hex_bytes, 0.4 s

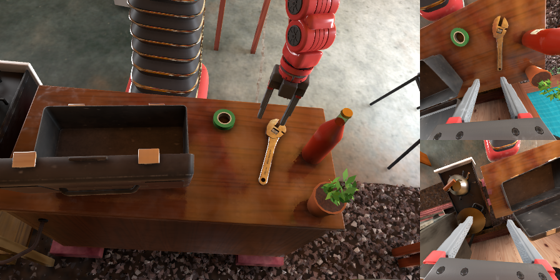R -505 418 424, 0 100 0, 91 0 -41, 80. L 215 631 433, -8 98 -18, 96 3 -28, 48. Camera 849, 8 87 49, 100 -9 0

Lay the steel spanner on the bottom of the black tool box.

80C7FD8018008008010008F698F9BE7EA787846666
